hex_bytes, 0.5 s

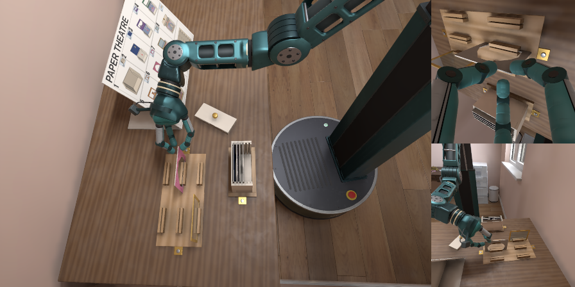R -182 678 297, 0 87 -50, 51 43 74, 20, tips 0 -18 152, 17 10 153, -16 9 152. Base. Camera 788, -9 91 40, 99 10 0

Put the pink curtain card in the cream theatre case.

82784B895800800800DCB800800800800800800800800800800800800
